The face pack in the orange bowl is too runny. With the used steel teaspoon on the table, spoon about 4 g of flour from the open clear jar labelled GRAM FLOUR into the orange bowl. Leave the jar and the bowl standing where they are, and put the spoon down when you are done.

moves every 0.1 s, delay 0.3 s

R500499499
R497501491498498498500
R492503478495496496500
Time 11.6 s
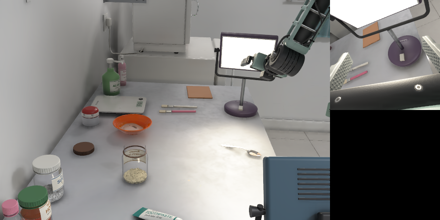C523 R584591550492539592595530496110e632495506

R487506466491493493500
R483508458489491491500
R481509459488490491500
R482510463488489491500
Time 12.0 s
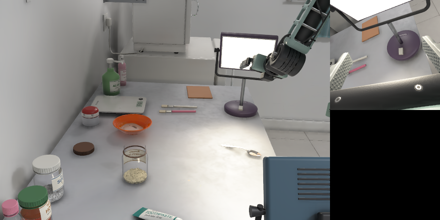C523 R582592544490544589597526498110e632495505

R483510468487488491500
R484510472488487491500
R484510477488487492500
R486511480488486493500
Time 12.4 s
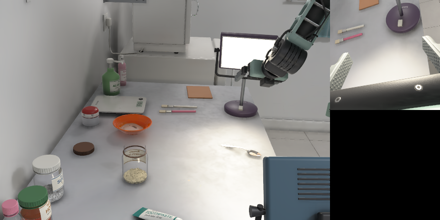C523 R575596528485560579599512510110e633495503

R487511485488486493500
R488511487488486493500
R488511490489485494500
R489511492489485495500
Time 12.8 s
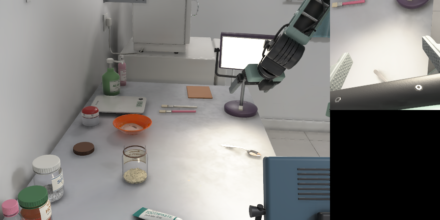C523 R569601519479574564596504527110e633494505

R490511494489485495500
R491511496489485495500
R492511497489484496500
R493511497489484497500
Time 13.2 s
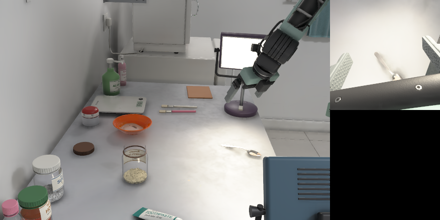C523 R564606515475585547589501546110e634494508

R493511497490484498500
R494511497490484498500
R495511497490483499500
R495511497490483499500
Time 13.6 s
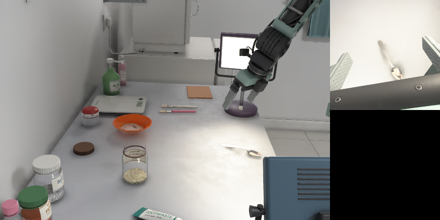C523 R561610513472592527576504565110e634494513

R496509496491485500500
R497507496493489501500
R499504496495493501500
hold
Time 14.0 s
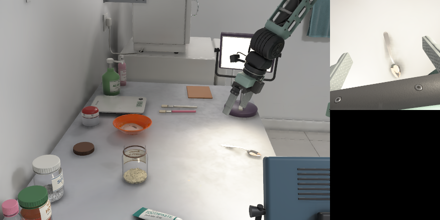C523 R559615512470595507559513580110e631495520

R500500499
hold
hold
R498511499501500493460
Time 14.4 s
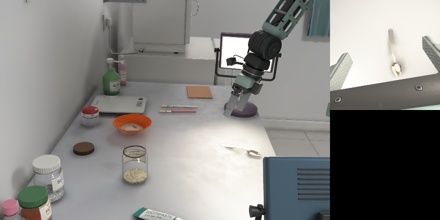C523 R558617511469595498552519584110e630496526

R496524498501500487460
R494536498500500484460
R494540498500500484500
R495543498501500486500e454533505
R496542499501500489460e460532501
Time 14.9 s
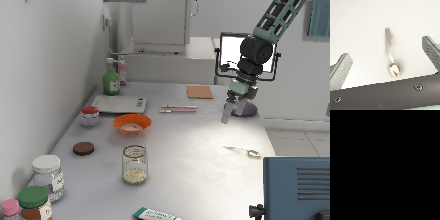C523 R557623511480598499554511584110e623499528

R498534499500500493465
R499525500
R500516499
R501511499
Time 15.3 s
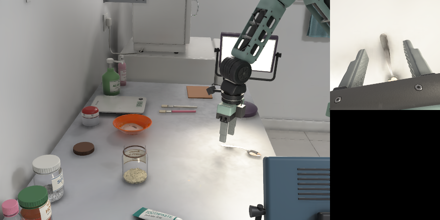C523 R555641511499600500555500584041e604513530

R501505500
R500503500
hold
hold
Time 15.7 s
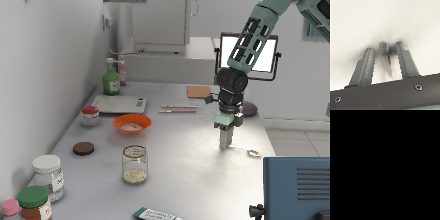C523 R554647510500600500555500584035e599518530

R500502500500500500465
R500501500
hold
hold
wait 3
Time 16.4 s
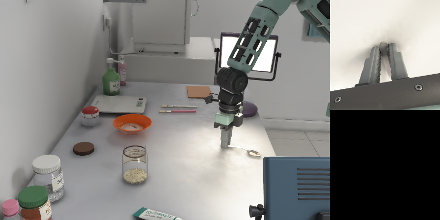C523 R554647510500600500555500584012e599518530

R501499499
R501494499e499493498
R500485499e499484498
R500476499e501477499
R500471500e504475501
R501473500e503476501
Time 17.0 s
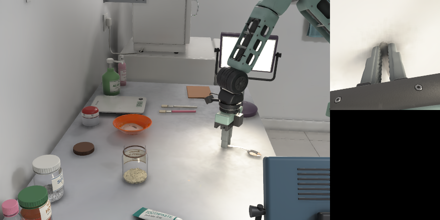C523 R555646510500600500555500584012e599517530

R500477499e500478500
R501480499e498479500
R500478499e499478500
R501477500e500477500
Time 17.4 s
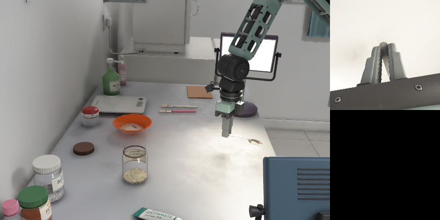C523 R554636511500600500555500584012e600507530

R500478500e499479500
R500483499e496482499
R500491499e496490499
Re499497499
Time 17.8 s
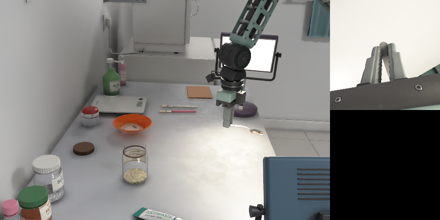C523 R554627510500600500555500584012e599498530

R501500500
hold
hold
R490495502501500505500
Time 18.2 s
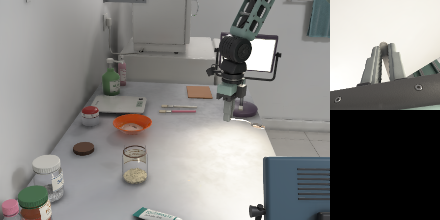C523 R554623510500600500555500584012e598493530

R477492504501501510500
R467488506502500514500
R461485508503498517500
R460483509503496519500
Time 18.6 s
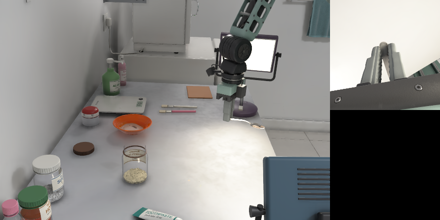C523 R553622511498600500555501584012e599493529

R461483509503495519500
R463482507504493518500
R464483505505492518500
R466483501504491517500
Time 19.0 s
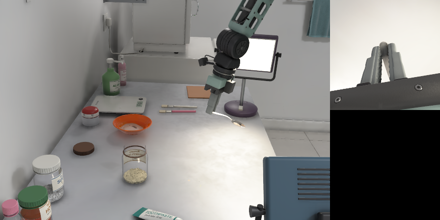C523 R538617514475597502551511585012e600491524

R467483497503489516500
R469483494504488515500
R471484491504488515500
R473485486503487515500
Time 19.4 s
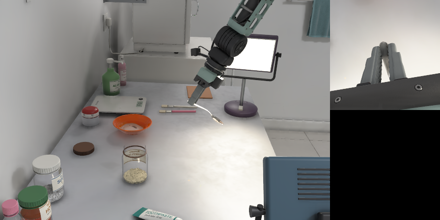C523 R522610515451587502538518591012e601490512

R475486483503487514500
R477487480503486513500
R479487476503485512500
R482488473502485511500
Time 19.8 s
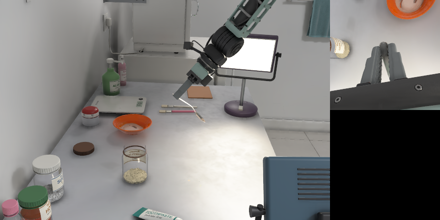C523 R510604511434575495516520597012e600493499

R485488469502484511500
R488490467502484511500
R490490464502483510500
R494491462502483509500
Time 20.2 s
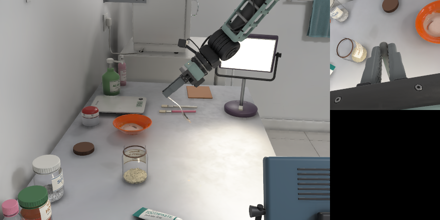C523 R501599502424563483492518598012e598497493

R497491459502483509500
R500491456502483508500
R503492456502483507500
R507493454502482507500
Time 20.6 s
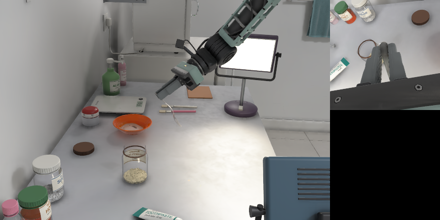C523 R497595487422553466467512594012e596500490

R510494455502482507500
R510495462502485505500
R509496471501488504500
R506497483
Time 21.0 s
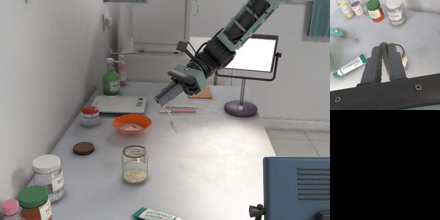C523 R498592469428545448444505583012e596501486

hold
hold
hold
hold
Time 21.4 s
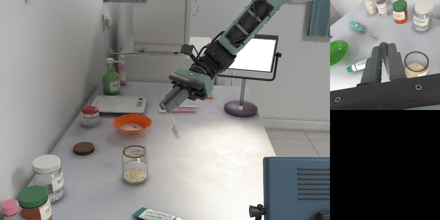C523 R502590456435542437430500572012e597502484

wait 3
R491496498499496501500
R480492497497493503500
R471491497495490504500
R468491496494489505500
